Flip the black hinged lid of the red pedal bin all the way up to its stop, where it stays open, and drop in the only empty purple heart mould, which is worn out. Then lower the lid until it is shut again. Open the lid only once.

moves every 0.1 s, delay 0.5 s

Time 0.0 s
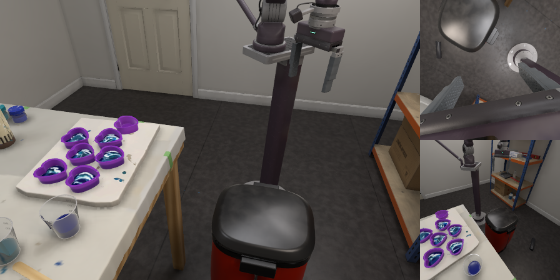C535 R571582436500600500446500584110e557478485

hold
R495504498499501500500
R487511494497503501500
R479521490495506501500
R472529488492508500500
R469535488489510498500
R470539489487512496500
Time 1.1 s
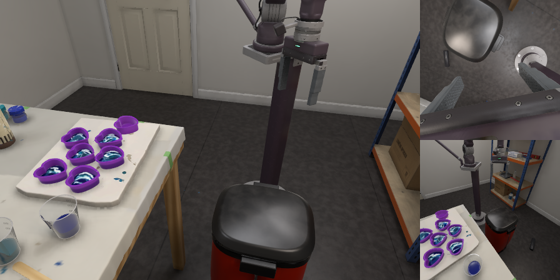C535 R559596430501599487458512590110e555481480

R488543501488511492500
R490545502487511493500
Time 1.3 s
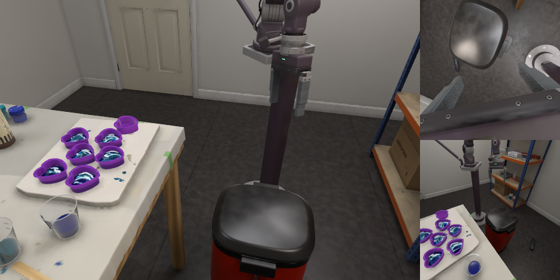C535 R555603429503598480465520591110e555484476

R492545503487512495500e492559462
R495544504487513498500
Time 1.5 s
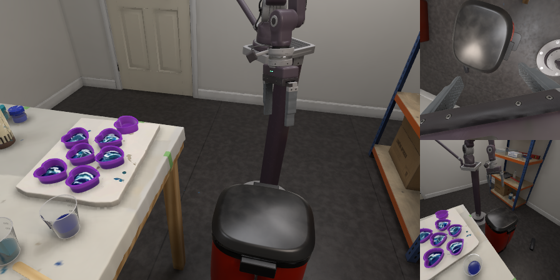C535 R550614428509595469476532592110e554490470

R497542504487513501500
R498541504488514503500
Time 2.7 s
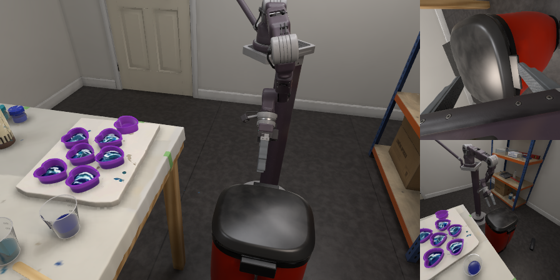C535 R547663431485570430515571569110e554564444

hold
R499504496
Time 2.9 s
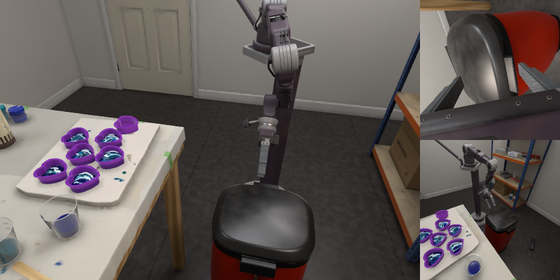C535 R547667432485569430515572568110e555568445

R497511490
R496516485
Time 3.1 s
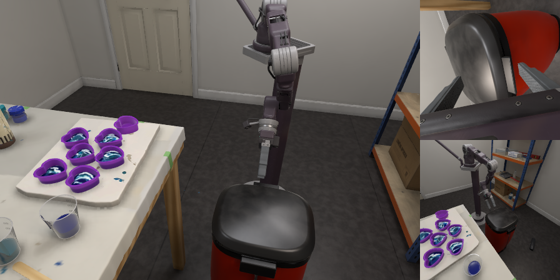C535 R547667432485569430515572568110e555569445

R496517484
R497511487
R498501492
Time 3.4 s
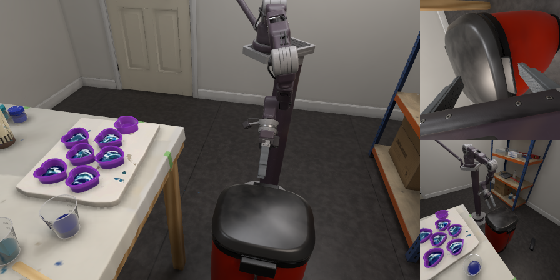C535 R547668431485569430515572568110e555569445

R499490497
R500480499
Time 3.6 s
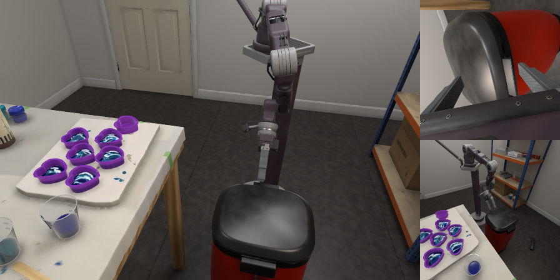C535 R546671428485569430515572568110e554570445

R500470498e503471495
R499463496e503464495
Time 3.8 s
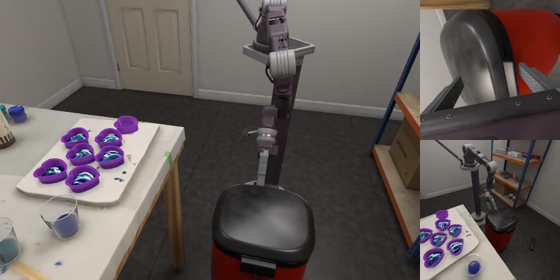C535 R546674424485569430515572568110e553571445

R498456493e501456496
R498451489e500448499
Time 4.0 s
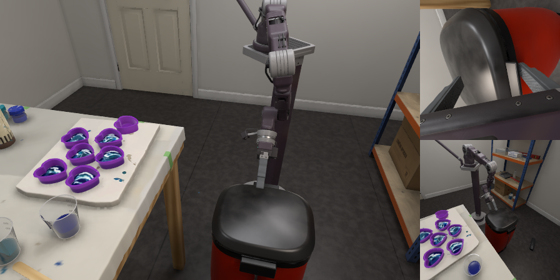C535 R546671424485570430515572568110e553569445

R497448485e500443503
R496448481e500441507
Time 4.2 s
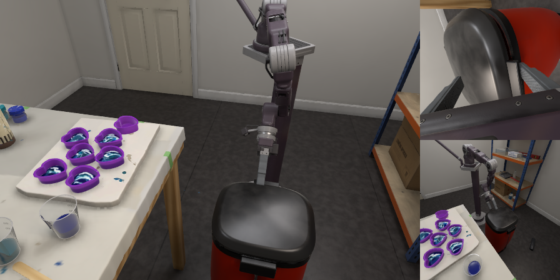C535 R546666424485570430515572568110e553564444

R494450477e500443512
R493451474498500501500e501445515
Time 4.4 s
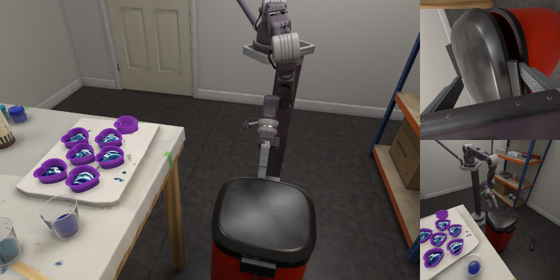C535 R545657423485570430515571569110e554554443

R493453470496500501500e502452517
R493454467494500501500
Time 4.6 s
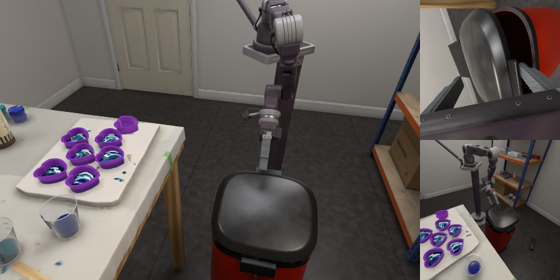C535 R545646420485570431515571569110e553542444

R492456464493500502500
R491458462491500502500
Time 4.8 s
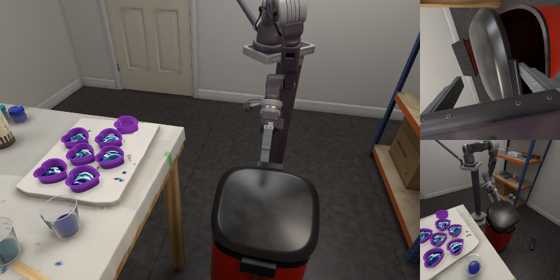C535 R543633414485570430515571569110e553529446

R490461458489500502500
R489465456489500503500
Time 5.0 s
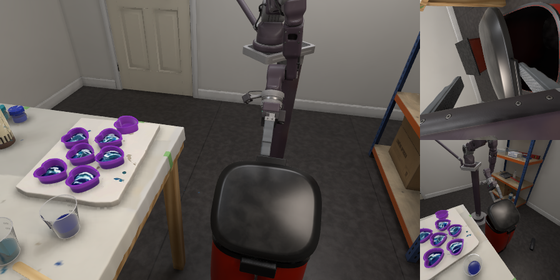C535 R542626410485569429515572567110e554518450

R489470454490500503500
R490476455490500502500
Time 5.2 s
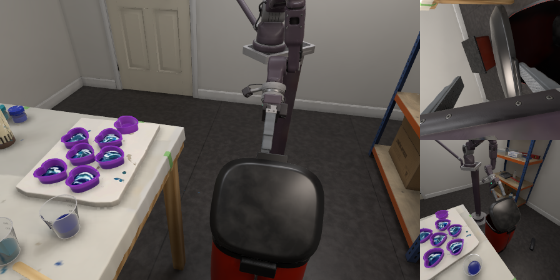C535 R541617402484566426514575564110e554511453

R490482457491500502500
R491487462493500502500e502512493
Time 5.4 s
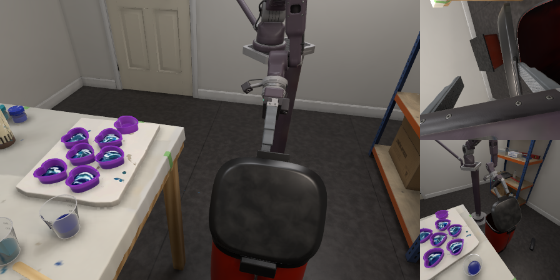C535 R538606391483558421512581557110e553507456

R493492468495500501500
R495496474497500500500
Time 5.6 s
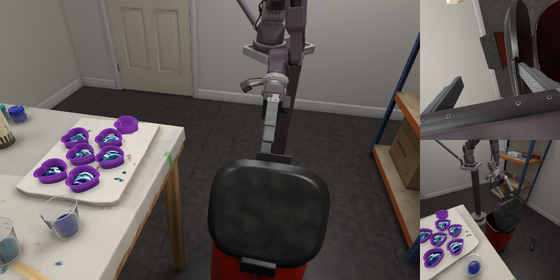C535 R537602384482554418511584553110e553506456

R495498478498500500500
R495499480498500501500
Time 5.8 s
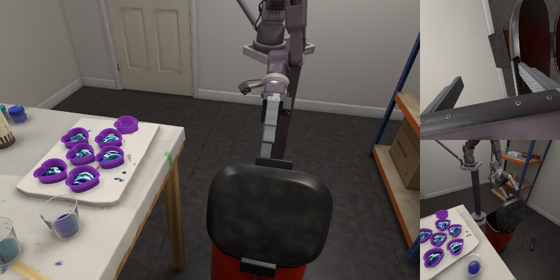C535 R534597372481547414510588546110e553508455

R495500482
R496500483
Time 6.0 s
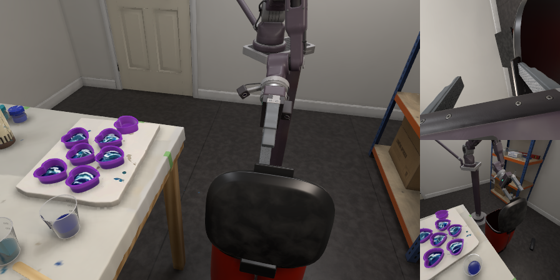C535 R533595367481545413509589544110e553511454

R497500488
R499500495
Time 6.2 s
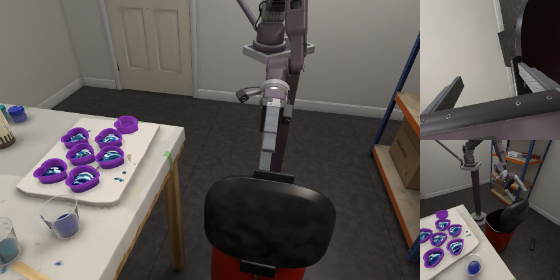C535 R532595362481544412509590543110e553513452

R500500499
hold
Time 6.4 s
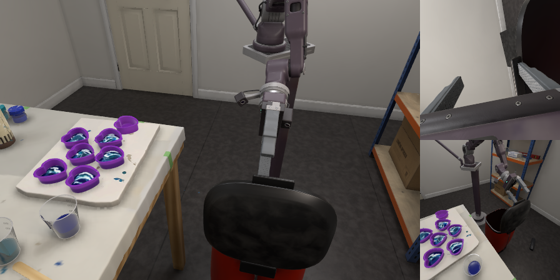C535 R531595358481543412509590542110e553515451

hold
R498499507
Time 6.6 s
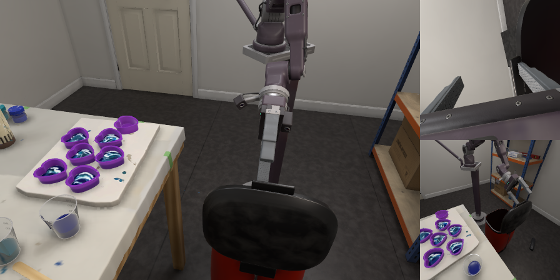C535 R531595355481543412509590542110e553517450

R495498518
R490498530505500500500
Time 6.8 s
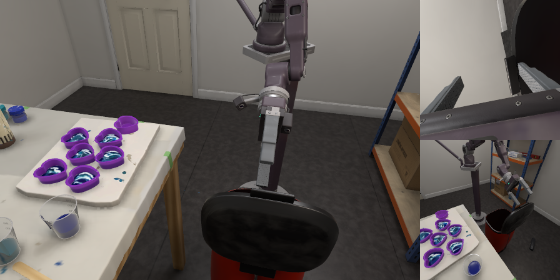C535 R531595355481543412509590542110e554517450

R484499538511500501500
R477499541515499502500
R474500540518498503500
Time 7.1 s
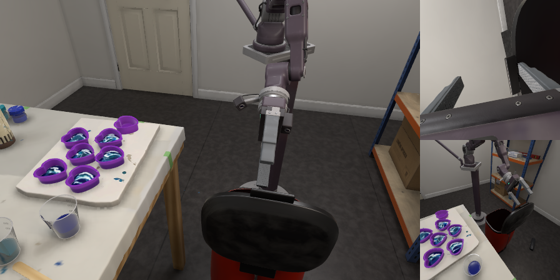C535 R530594357481543412509591542110e553516451

R474501536519498503500
R474502534519498503500
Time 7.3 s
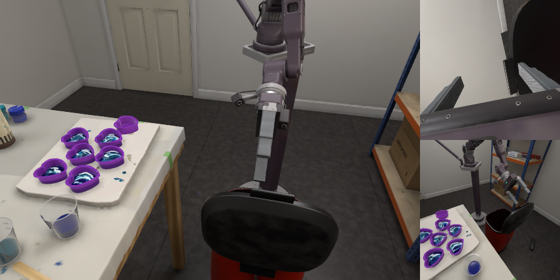C535 R527594364481546414508589546110e551512453

R474502532519497503500
R474502530519496502500
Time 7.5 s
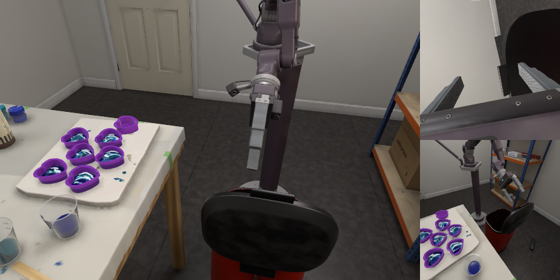C535 R524594370480553417507585553110e548506457

R473502528519496502500
R473502528519496502500
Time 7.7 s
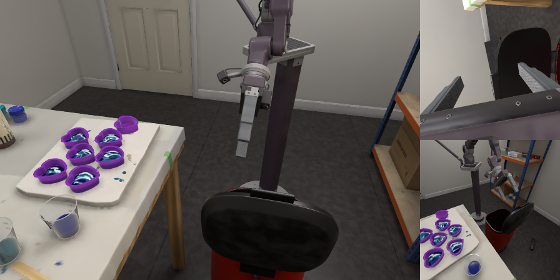C535 R518594378480563425504577564110e547501461

R473502527518496502500
R473502527518495501497
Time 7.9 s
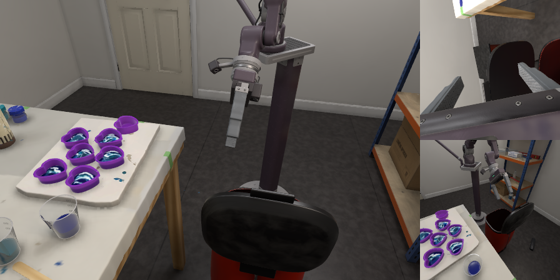C535 R513594385480572433501568573110e546498463

R472502527518494501500e478504504
R471502528518494501496
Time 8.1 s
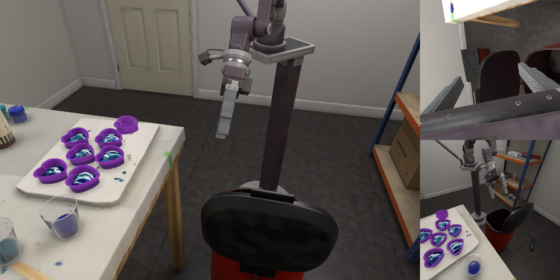C535 R507594391481580443497557582110e543497465

R470503528517493500500
R468504529516492500500
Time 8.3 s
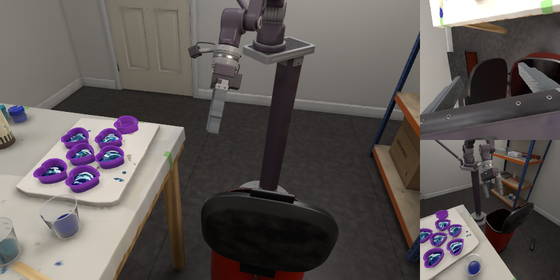C535 R501595396482587454493546589110e541496466

R465504530514491500500
R461504531511490500500
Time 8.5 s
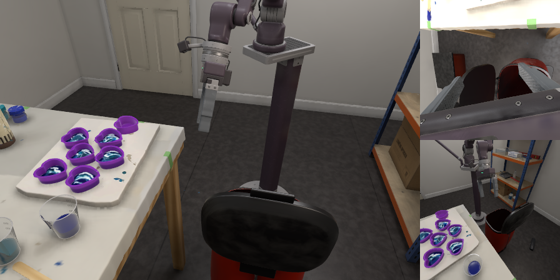C535 R495595402483592465489534593109e536497467

R459505532508489501500
R457506532504488502497
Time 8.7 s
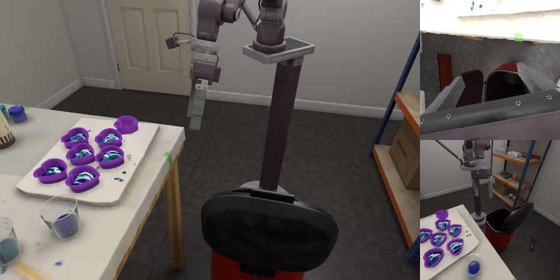C535 R489596408484596476484522596106e531499467

R457508531502488502497
R456509531502489501497
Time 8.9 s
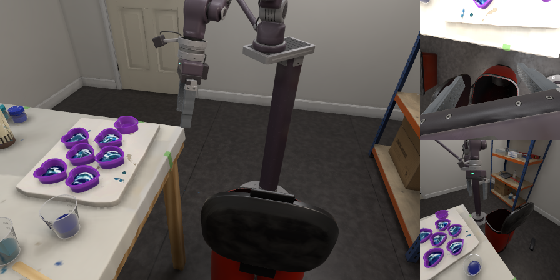C535 R479597416485598487476509597106e526502467

R457511531502490501497
R459513531501490501500
